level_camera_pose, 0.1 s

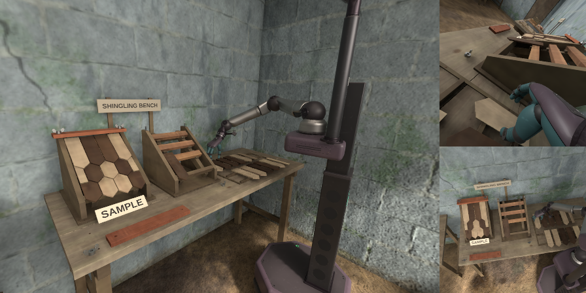R -19 417 1341, -1 100 0, -71 0 -70, 63, tips 15 8 125, 24 86 125, 7 86 125, -10 40 66, -21 39 59. Base. Camera 1264, 1 25 97, 100 -4 0
R495604585499600500429500430063t500500500i500500500m500500500r500500500l500500500 B500500500

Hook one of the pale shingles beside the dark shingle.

R495614586500600500429500430063m500501500
